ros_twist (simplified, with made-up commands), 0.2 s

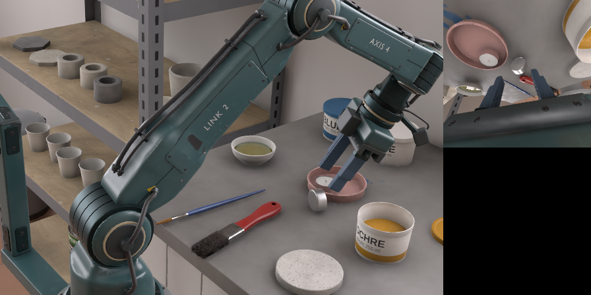R 440 17 71, -35 30 -89, -52 -85 -8, 53. Camera -407 -679 679, 58 67 -47, 77 -63 5

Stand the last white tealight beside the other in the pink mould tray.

twist: {linear: {x: -0.011, y: -0.001, z: -0.023}, angular: {x: 0.46, y: -0.04, z: 0.81}}
gripper: {position: 0.053}
